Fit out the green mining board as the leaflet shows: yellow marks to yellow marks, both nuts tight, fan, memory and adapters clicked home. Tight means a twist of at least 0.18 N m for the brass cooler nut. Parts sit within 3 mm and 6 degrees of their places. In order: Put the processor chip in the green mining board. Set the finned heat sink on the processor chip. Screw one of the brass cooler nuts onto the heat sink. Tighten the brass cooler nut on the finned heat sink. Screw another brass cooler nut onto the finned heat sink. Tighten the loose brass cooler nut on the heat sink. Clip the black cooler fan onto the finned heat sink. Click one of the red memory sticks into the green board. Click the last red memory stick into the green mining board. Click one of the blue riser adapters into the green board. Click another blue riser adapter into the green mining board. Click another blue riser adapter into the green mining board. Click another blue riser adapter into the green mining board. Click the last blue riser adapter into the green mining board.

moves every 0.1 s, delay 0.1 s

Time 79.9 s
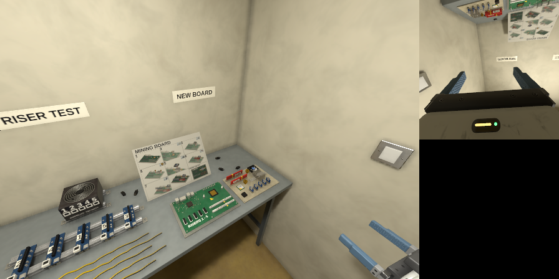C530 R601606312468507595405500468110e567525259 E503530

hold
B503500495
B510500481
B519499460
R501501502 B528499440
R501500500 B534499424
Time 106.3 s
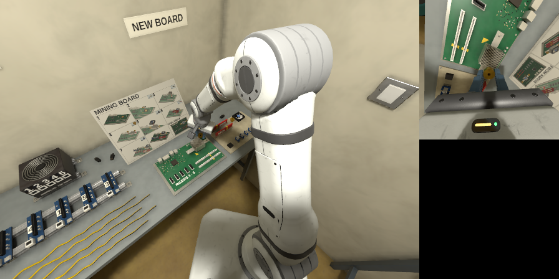C551 R486647373493598520403489520026e521527301 E511551

R472510482489468492500
R476517485489472494500
R481522487490477495500
R487526492493485497500
R493525496497492499500
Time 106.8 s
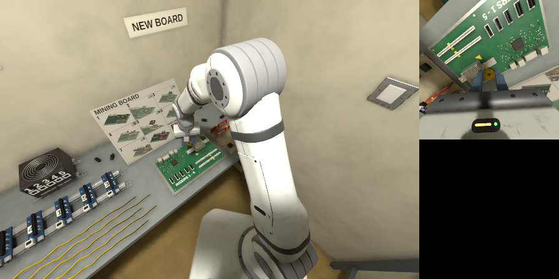C551 R474655365500600501404501472026e511534309 E511551

R498516498499497500500
hold
hold
R500500500
hold
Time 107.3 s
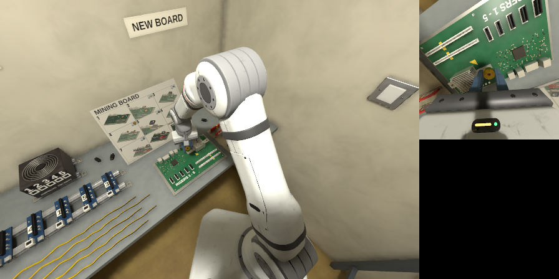C551 R473661365501600499405500468026e509536311 E511551

R500502501
R500503502501500501500
R500504501
R500505500
R500504500
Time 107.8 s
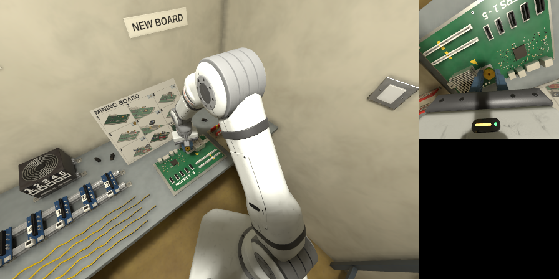C551 R473662365500600500405500468026e509537311 E511551

R500504500500504500500
R500502500500525500500
R501501500500548500500
R501501500500560500500
R501501500499563500500
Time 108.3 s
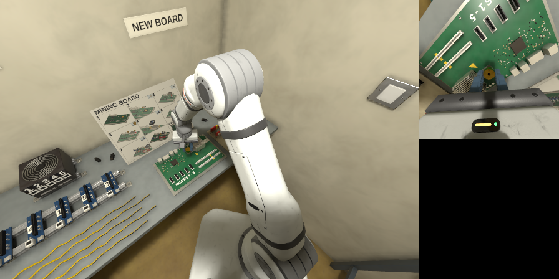C551 R473663365500600500400500500026e509538312 E511551

R500501499499563501500
R500501499500563500500
R500501499500563500500
R500501499500563500500
R500501499500563501500
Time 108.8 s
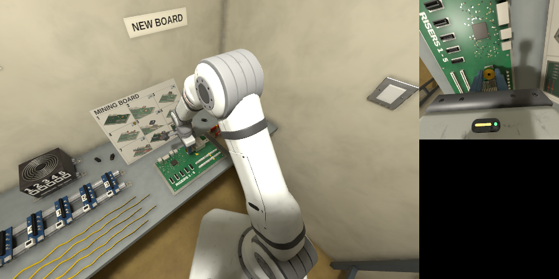C551 R473663365500600500465500594026e509538312 E511551

R500500499500563501500
R500500499499563501500
R500500500499563500500
R500500500499564500500
R500500500500564500500
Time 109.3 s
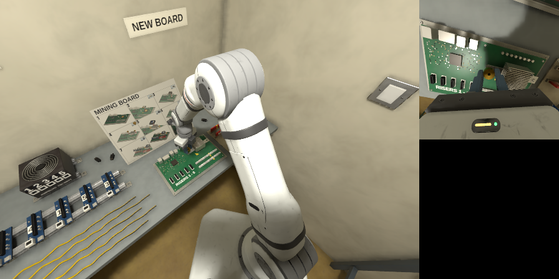C551 R473664365500600500568500573026e509537312 E511551

R499500500500563501500
R499500500500563501500
R499500500500563501500
R500500500500563501500
R500500500500563501500
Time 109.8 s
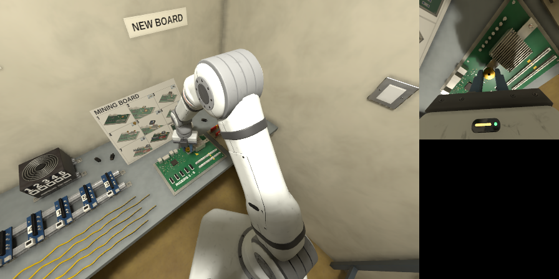C551 R473664365500600500598500482026e509538312 E511551

R500500500500563501500
R500500500500563501500
R500500501500563501500
R500500501500563501500
R500500500500563501500
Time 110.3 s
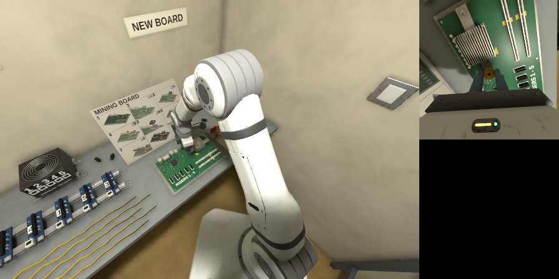C551 R473664365500600500528500404026e509538312 E511551

R500500500500563500500
R500500500500559500500
R500500500500539500500
hold
R500500500500503500500
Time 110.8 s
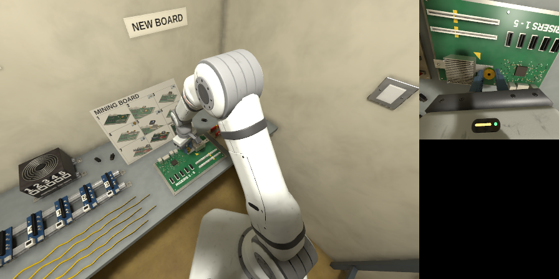C551 R473664365500600500434500425026e509538312 E511551

hold
hold
R500500500500494500510
R500500500500485500505
R500500500500467500500
R500500500500450500500
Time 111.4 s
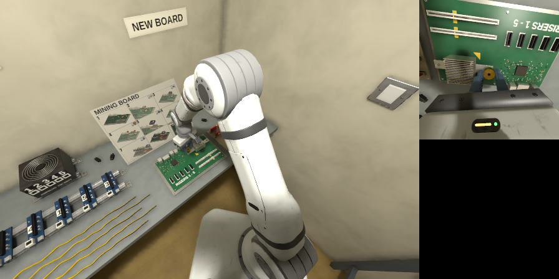C551 R473664365500600500445500416031e509538312 E511551

R500500499500441500500
R500500499500439500500
R500499499500438499500
R500499500500438499500
R500500500500438500500
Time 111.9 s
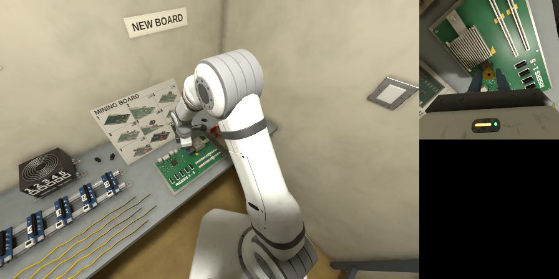C551 R473664365500600500534500406031e509538312 E511551

R501500500500438500500
R501500499500438500500
R500499499500438500500
R500500500500438500500
R500500500500438500500
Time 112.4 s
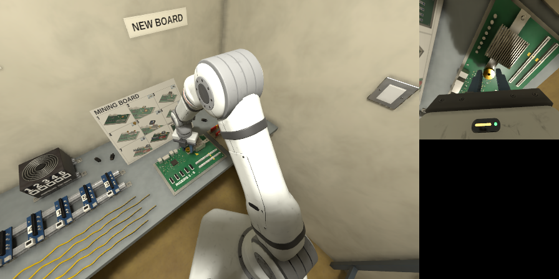C551 R473664365500600500600500497031e509538312 E511551

R501500500500438500500
R501500500501438500500
R501500500501438500500
R500500500500438499500
R500499501500438499500
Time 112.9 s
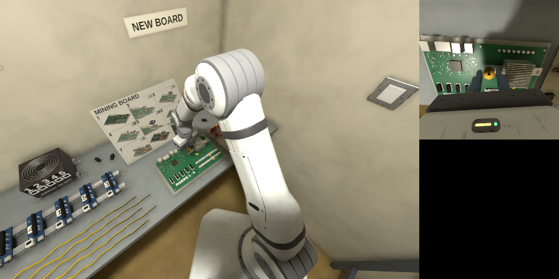C551 R473664365500600500549500587031e509538312 E511551

R500500501500438500500
R500500500500438500500
R500500500501438500500
R499499500501438500500
R500499500500438500500
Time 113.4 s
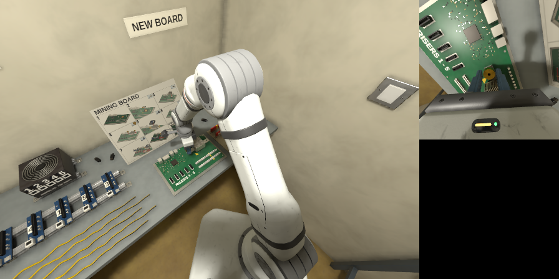C551 R473664365500600500455500589031e509538312 E511551

R500500500500438499500
R500500500500438500500
R499500500500438500500
R500500500500442500500
R500500500501462500500
